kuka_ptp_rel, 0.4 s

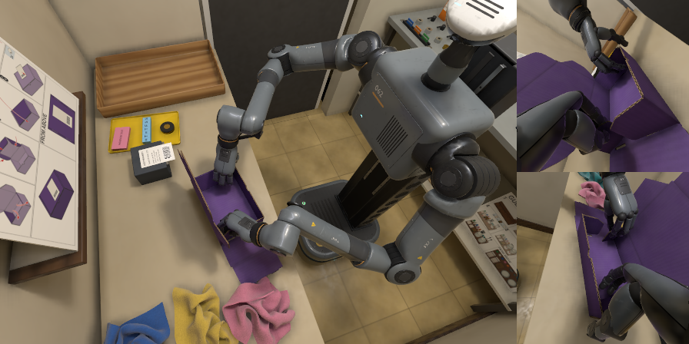R joints 44 49 -48 109 63 -75 2, 548 -106 53, -11 -23 -97, 54 80 -26, 62, tips 16 7 124, 27 86 125, 6 86 124, -16 86 121. L joints 16 28 -23 112 40 -57 -31, 602 102 50, 42 -4 -91, -45 86 -24, 0, tips 15 -41 122, 24 -53 125, 6 -54 124, -13 -55 122. Torso joints 607. Base. Camera 617 345 857, -17 -46 -87, -96 29 4

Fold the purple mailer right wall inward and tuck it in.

R: PTP_REL {A1 1.00, A2 0.29, A3 1.87, A4 -5.21, A5 10.32, A6 2.13, A7 -21.80}
R: GRIP(54.0)
R: SET_thumb({thumb_x 0.5, thumb_y 6.8, thumb_z 0.0})
R: SET_index({index_x 0.2, index_y -4.6, index_z 0.0})
R: SET_middle({middle_x 0.0, middle_y -3.6, middle_z 0.0})
R: SET_ring({ring_x -0.1, ring_y -1.5, ring_z -0.1})
SET_base({forward 0.0, left 0.0, turn_left -0.04})
